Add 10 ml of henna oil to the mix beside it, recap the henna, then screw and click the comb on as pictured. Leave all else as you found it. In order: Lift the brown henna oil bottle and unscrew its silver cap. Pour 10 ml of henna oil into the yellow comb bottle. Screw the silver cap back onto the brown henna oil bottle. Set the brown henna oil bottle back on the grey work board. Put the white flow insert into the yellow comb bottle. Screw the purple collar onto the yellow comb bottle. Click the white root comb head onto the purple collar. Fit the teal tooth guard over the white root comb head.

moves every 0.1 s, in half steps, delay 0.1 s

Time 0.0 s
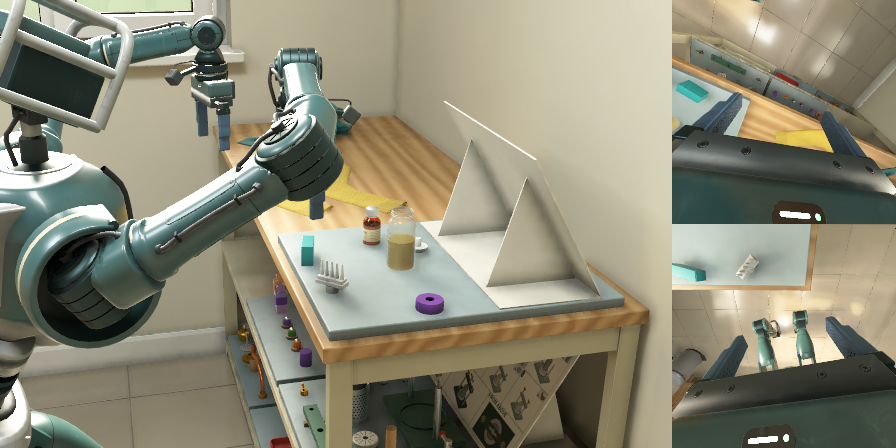C521 R484620575500600501547501412110e488578501 L437624677501600500453500588110e364585671

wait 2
L504504502504504500500
L510510506509512499500
L518516511514520496500
L524522514520528495500
L531526517528536496500
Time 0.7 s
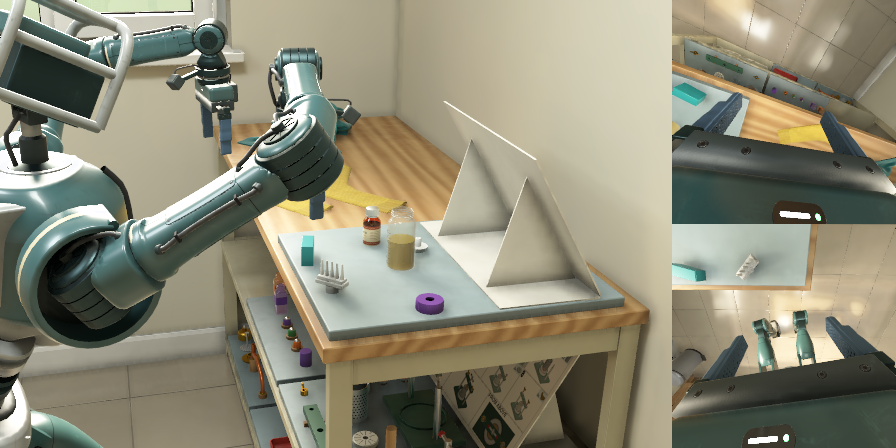C521 R484620575500600501547501412110e488578501 L439625678501600505458496591110e365586671

L540528516532544495500
L547526514536554495500
L554524510540562498500
L564524502546572499500
L574520492549582497500
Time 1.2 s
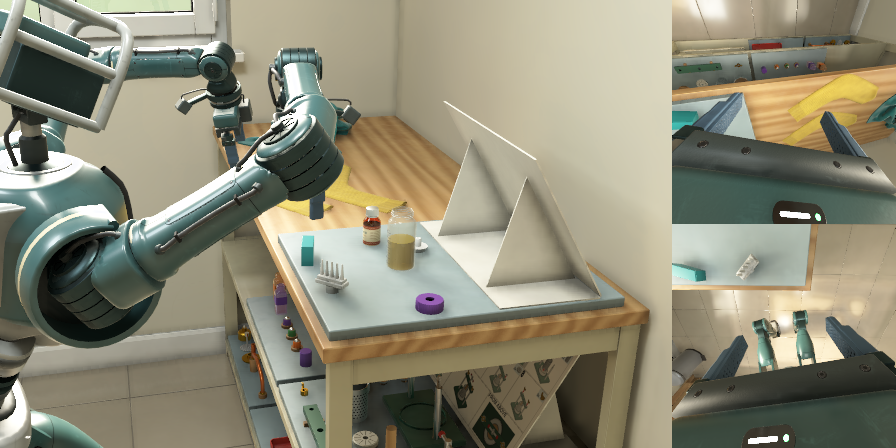C521 R484620575500600501547501412110e488578501 L449632682513594531497469595110e368587672

L585508483552586490500
L594492478549586481500
L594478471545584474500
L584466458546584471500
L573458442551584468500
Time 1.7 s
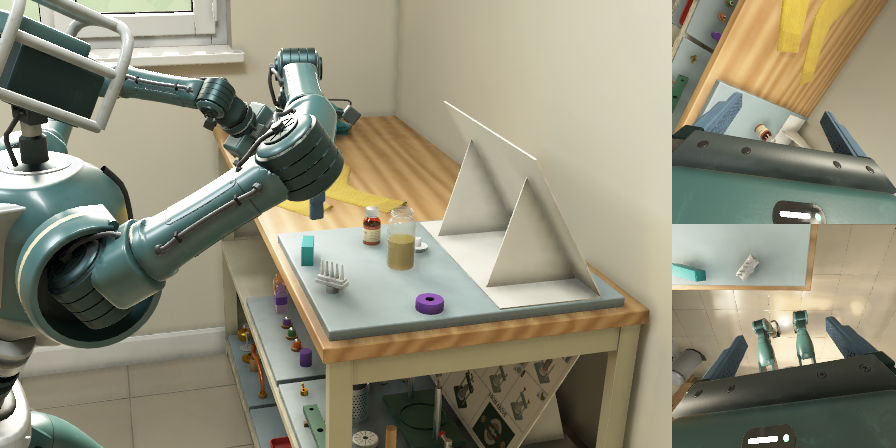C521 R484620575500600501547501412110e488578501 L474633677559567545553426541110e370591674

L560456424555584468500
L540458410558580469500
L520460396560580468500
L501466386561578469500
L482474386561574469500
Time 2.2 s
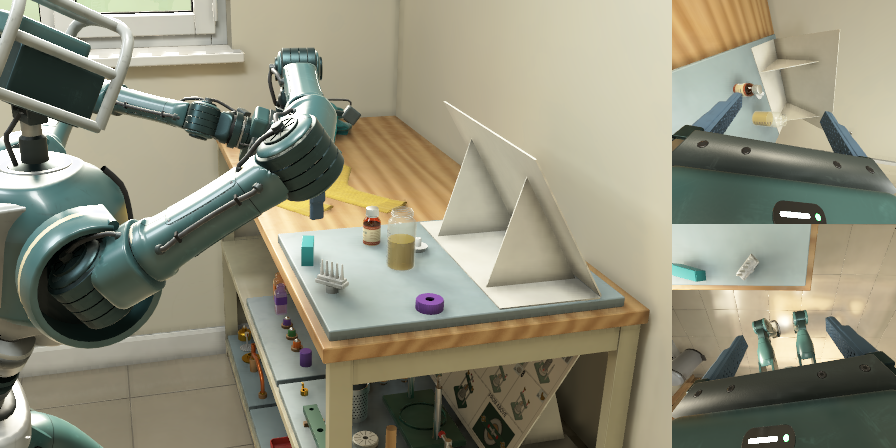C521 R484620575500600501547501412110e488578501 L488623657594532512535413466110e365599676

L466486386560570468500
L453498391557566467500
L444506399554562469500
L439514411548556472500
L437520423542550473500
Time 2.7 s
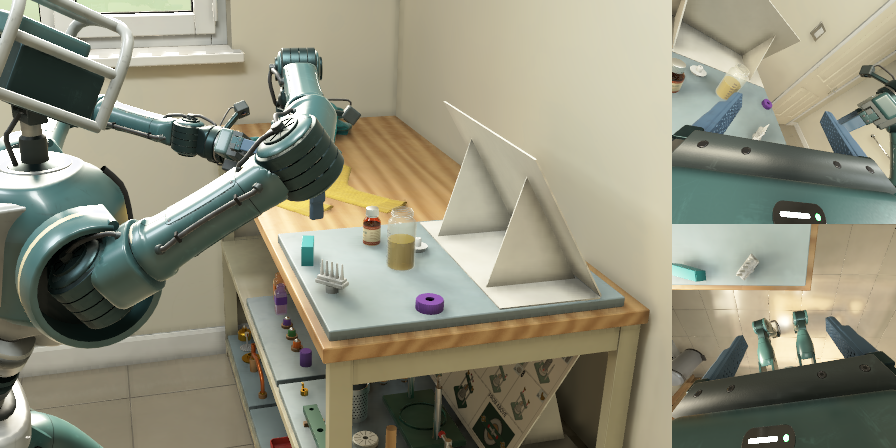C521 R484620575500600501547501412110e488578501 L477619623589511455465452419110e360605677

L438522437539546475500
L444522447534540478500
L450522457528534484500
L460520470521526488500
L472514479513518490500
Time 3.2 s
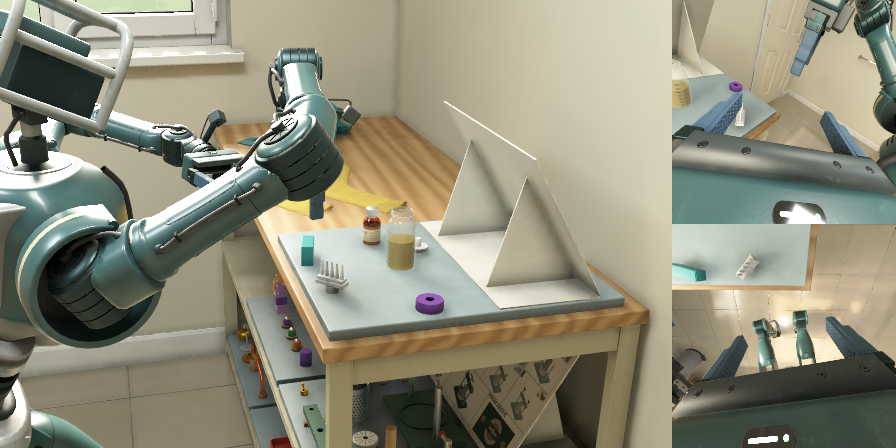C521 R484620575500600501547501412110e488578501 L461625607567515427428492432110e357609677

L484508488509510495500
L494504497503504498500
hold
L500500500
hold
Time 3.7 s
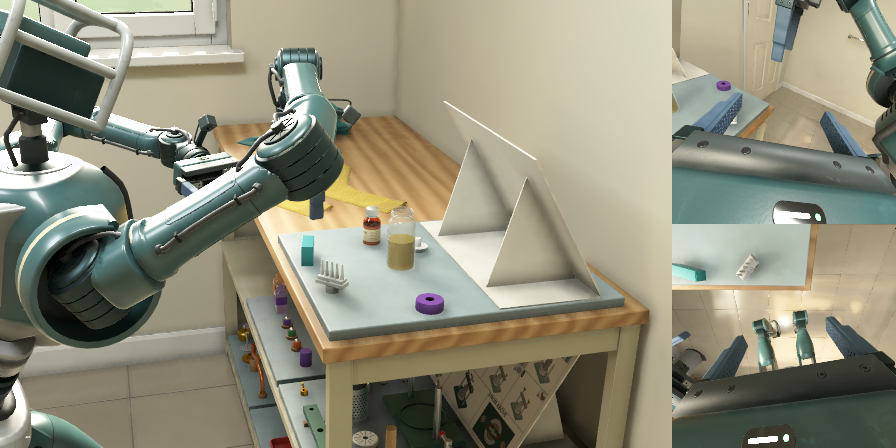C521 R484620575500600501547501412110e488578501 L457628604561517423421500438110e356610677

hold
R500496500 L500494500
R500486500e500486500 L500484500e500484500
R500472500e500472500 L500474500e502472499
R500462500e500462500 L500464500e500464500
R500456500e498458501 L500456500e500458500
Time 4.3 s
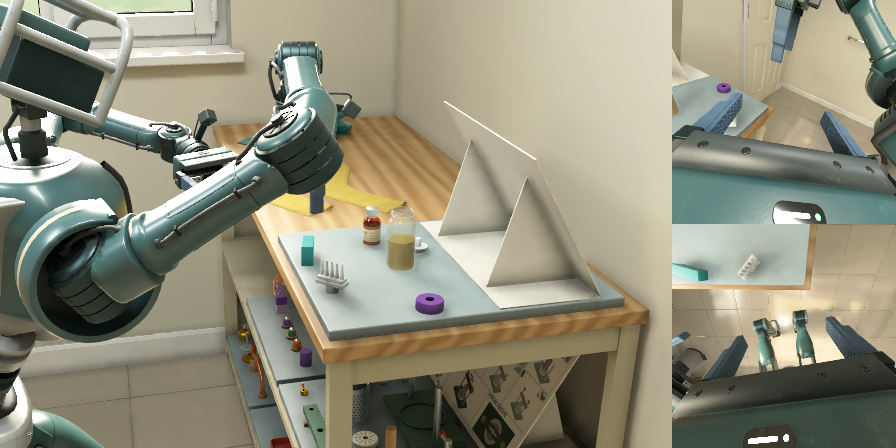C521 R484617575500600501547501412110e488575501 L457625604561517423421500438110e356607677

R500450500e498456501 L500450500e500456500
R500454500e500458500 L500454500e500456500
R500458500e500458500 L500458500e500458500
R500458500e500458500 L500458500e500458500
R500458500e500458500 L500458500e500458500
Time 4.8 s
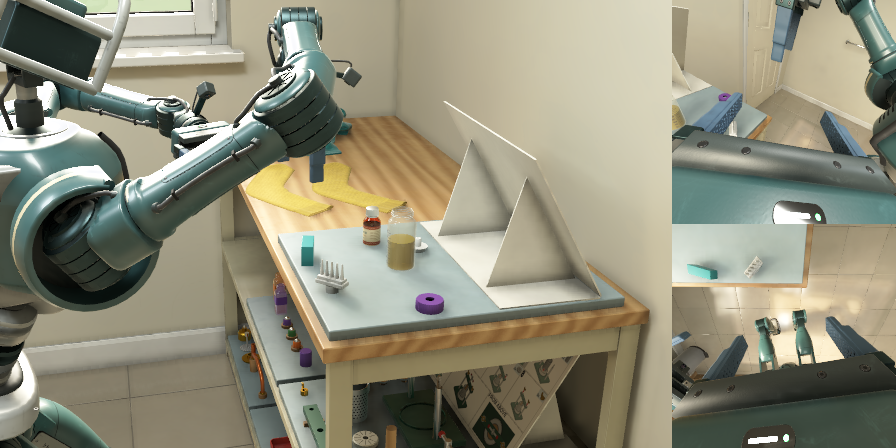C521 R484604575500600501547501412110e488563501 L457611604561517423422500438110e356595677

R500458500e500458500 L500458500e500458500
R500458500e500458500 L500458500e500458500
R500458500e500458500 L500458500e500458500
R500460500e500460500 L500460500e500460500
R500462500e500460500 L500460500e500460500
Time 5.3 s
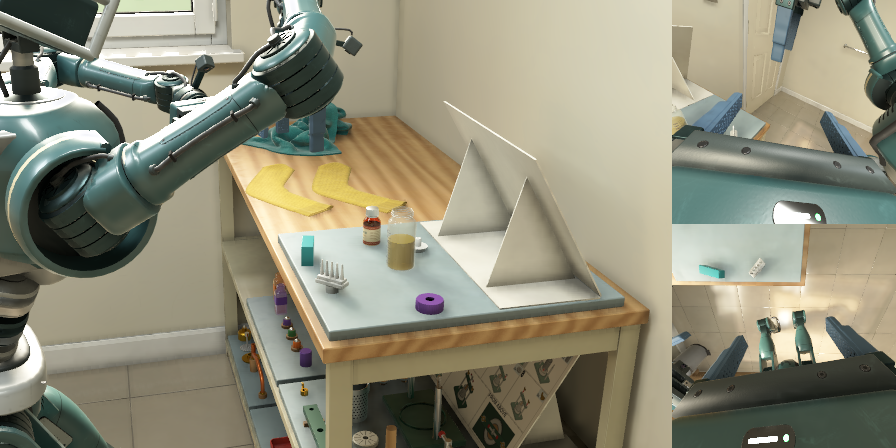C521 R484593575500600501547501412110e488551501 L457601604561517423422500438110e356583677

R500462500e500460500 L500462500e500462500
R500462500e500460500 L500462500e500462500
R500460500e500460500 L500460500e500460500
R500460500e500460500 L500462500e500460500
R500464500e502462499 L500464500e500460500
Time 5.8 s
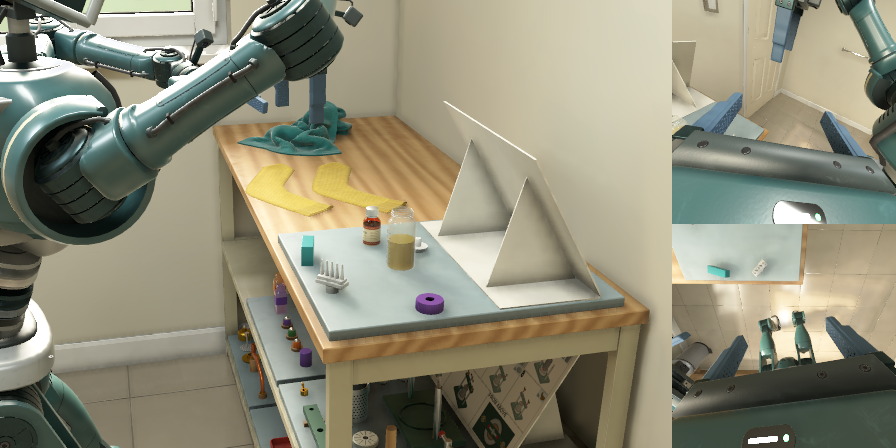C521 R484581575500600501547501412110e488540501 L457589604561517423422500438110e356572677

R500472500e503464498 L500472500e503464501
R500484500e502476499 L500484500e503476501
Le500490500
L500498500
R500498500
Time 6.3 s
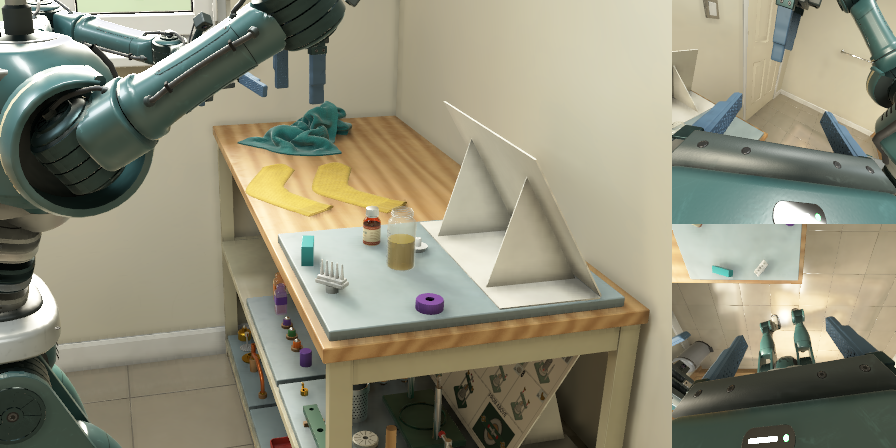C521 R484575575500600501547501412110e488533501 L457583604561517423422500438110e356565677

hold
hold
hold
B500499502
B500497504
B500494507
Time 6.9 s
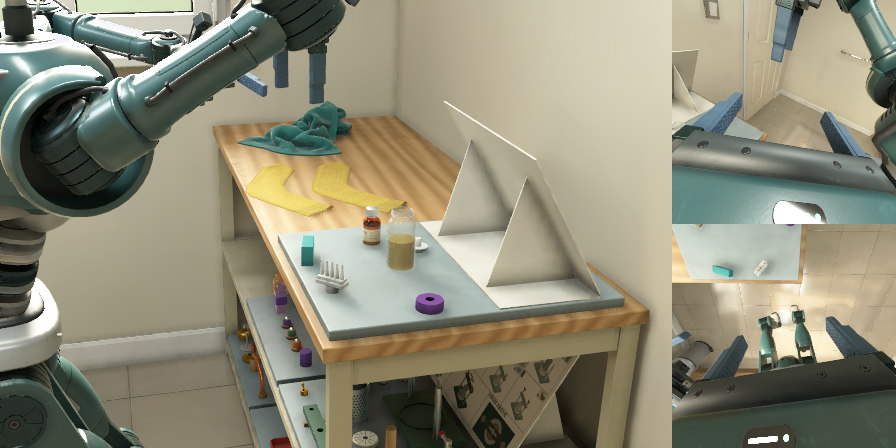C521 R484575575500600501548501412110e489533501 L457582604561517423422500438110e356565677

B499492509
B499491512
B499489514
B499487517
B499485519
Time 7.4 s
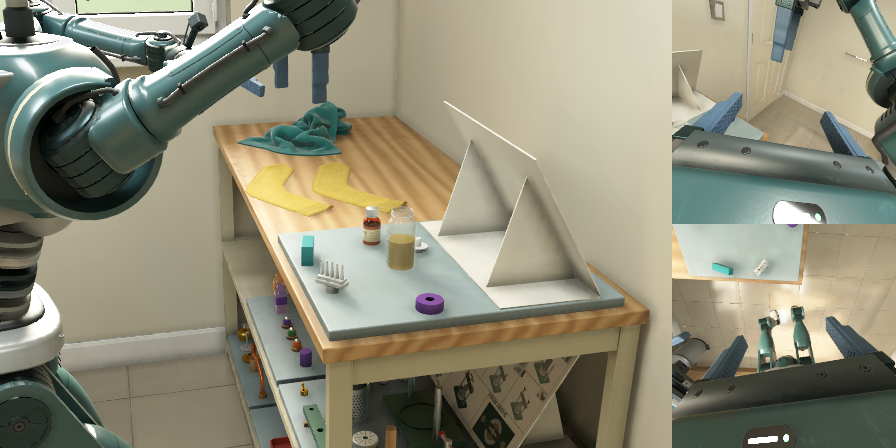C521 R485575575500600501551500414110e492533501 L456582602565517426425500434110e352565672

B499483521
B499481524
B499480527
B499478528
B499477530
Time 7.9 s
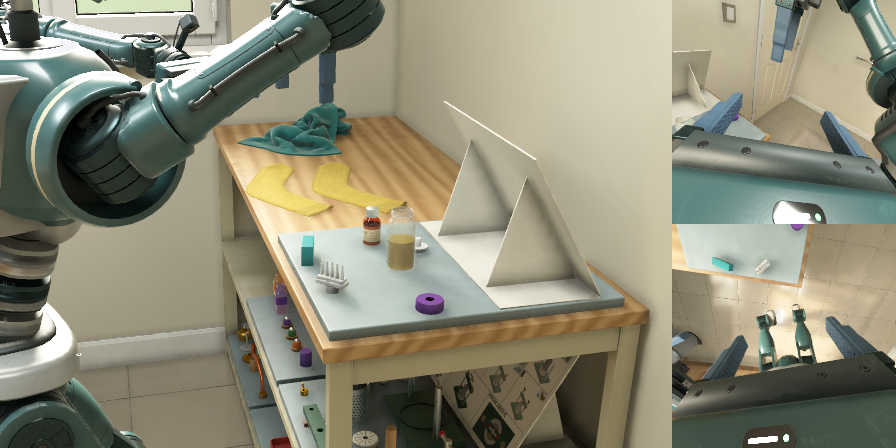C521 R486575575500600501559501419110e500533501 L455582599571517432431500428110e346565660

B499475532
B498473534
B498471537
B499470538
B499469539
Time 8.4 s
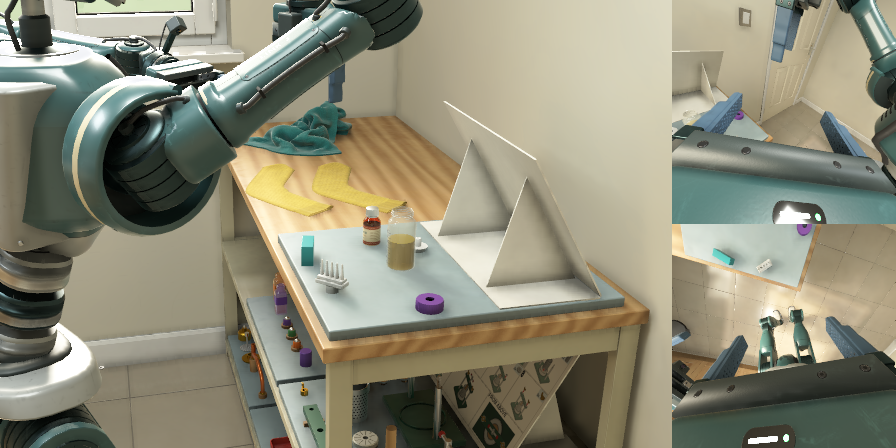C521 R488575574500600501569501428110e511533504 L454582595579517442441500419110e338565641

B499468541
B498467544
B498466544
B499464546
B499463546
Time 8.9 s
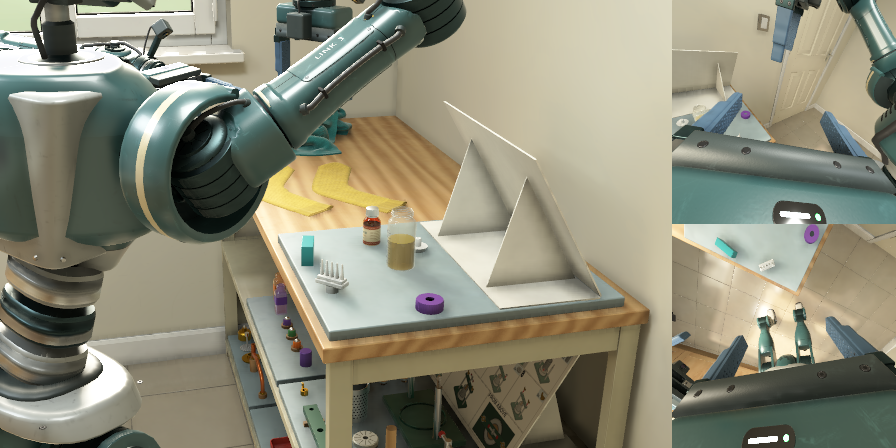C521 R490575575500600501580500440110e524533508 L454582589588517455455500411110e332565616

B499462548
B498462549
B498462550
B499461550
B499460550
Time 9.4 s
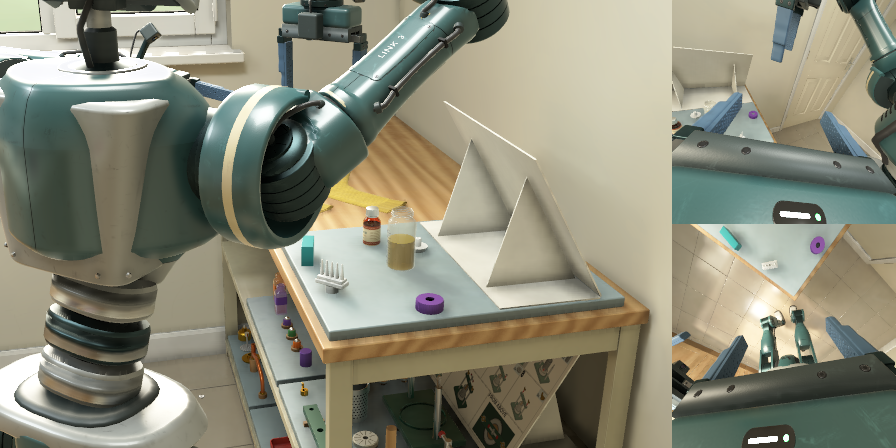C521 R493575575500600500589500454110e539533516 L454582584594517471470500404110e329565587

B499460551
B499460552
B499460552
B498459552
B498459552
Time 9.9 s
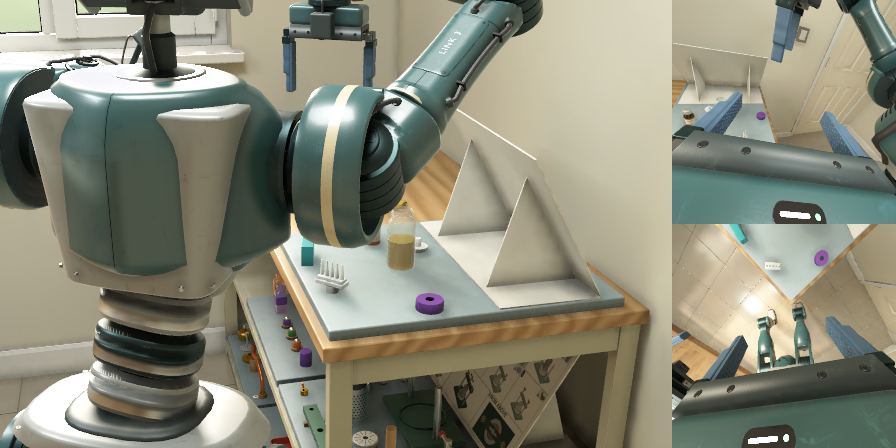C521 R496575577500600500597500474110e552533528 L456582577598517492492500400110e333565557

B498460552
B499460552
B499461550
B499461550
B499461550
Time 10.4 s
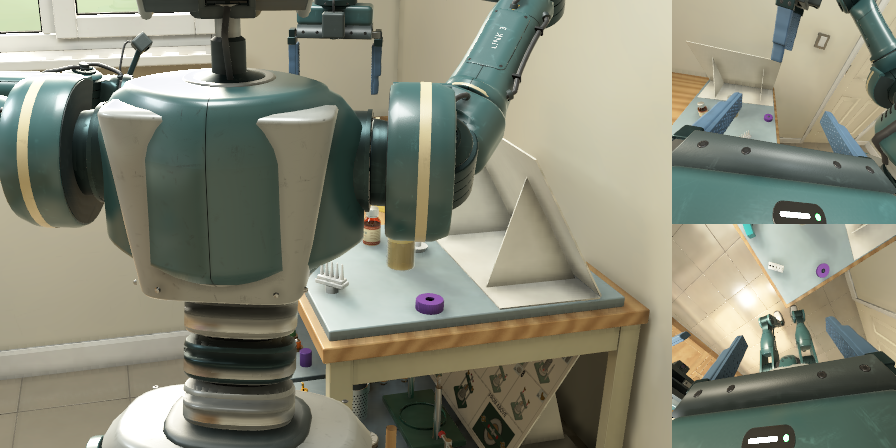C521 R498575579500600500600500494110e563533542 L459582571598517511511500401110e343565527

B498462548
B498463547
B499464547
B499465545
B498465544
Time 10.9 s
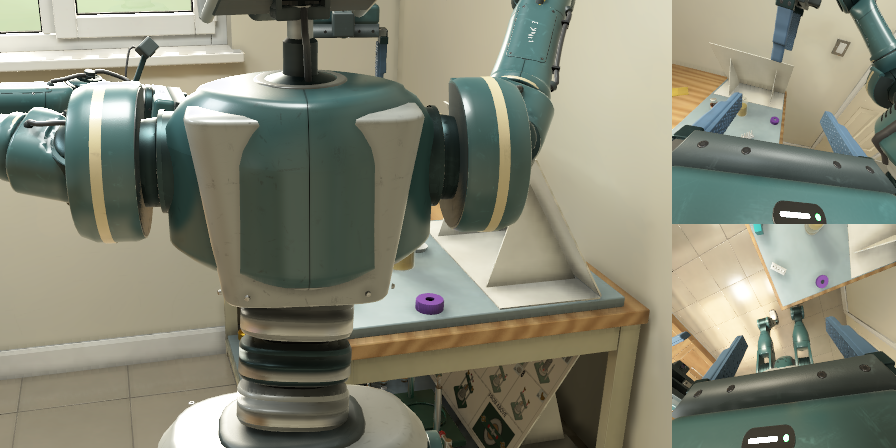C521 R500574581499600500599501512110e570533556 L463582566594517529529500404110e357565501

B498466543
B499468542
B499470539
B499471537
B498471536
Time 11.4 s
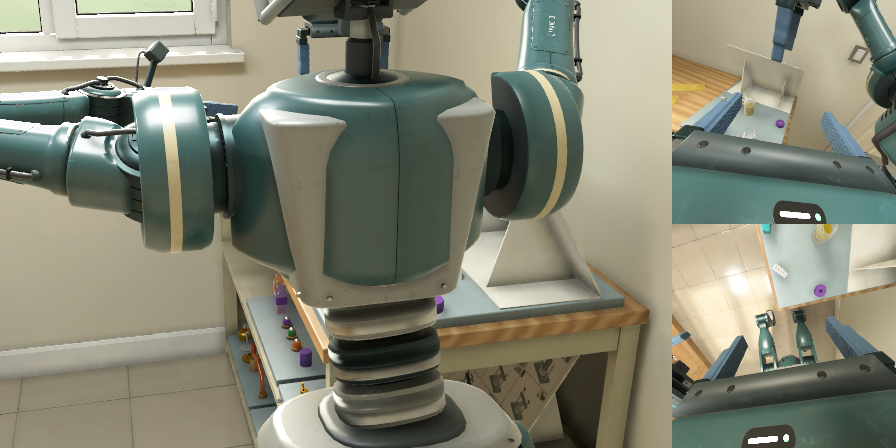C521 R501575583499600500596500528110e575533570 L467582563588517543544500410110e373565481

B498473535
B499475532
B499477530
B499479527
B499480526
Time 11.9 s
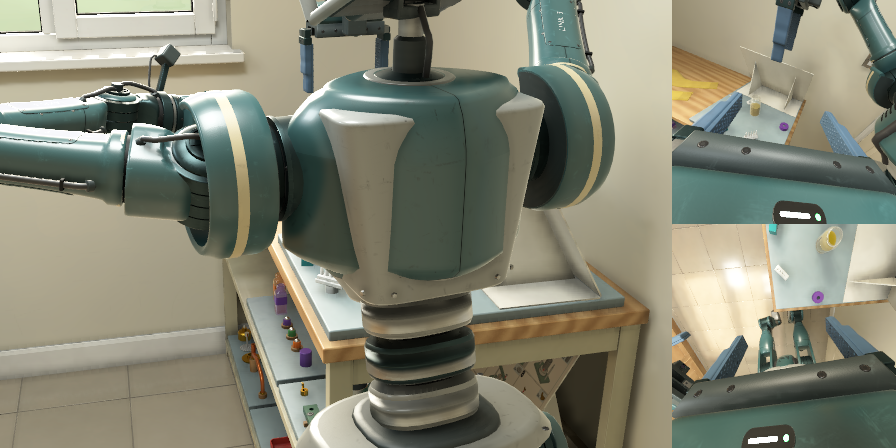C521 R502575585499600500592501540110e576533582 L471582560582517554555500416110e388565467

B499481524
B499483521
B499486518
B499488516
B499489514
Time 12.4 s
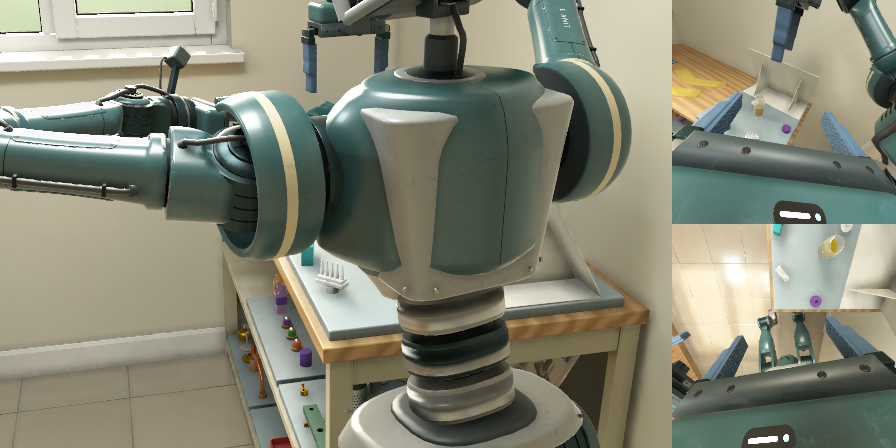C521 R503575586499600500588501547110e577533590 L474582559578517561562500421110e399565459

B499491512
B500493509
B500495506
B500497504
hold
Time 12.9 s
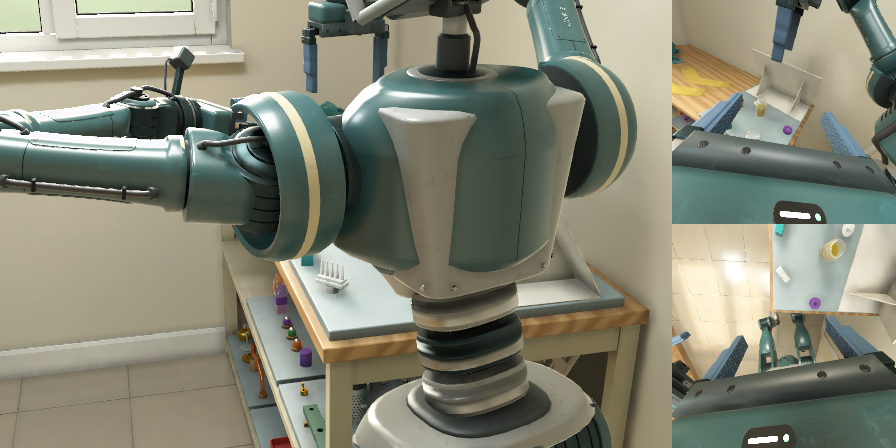C521 R503575587499600500586501550110e577533593 L475582559575517564565500424110e404565455

hold
hold
hold
R504500502500506500500
R517504518500534500500
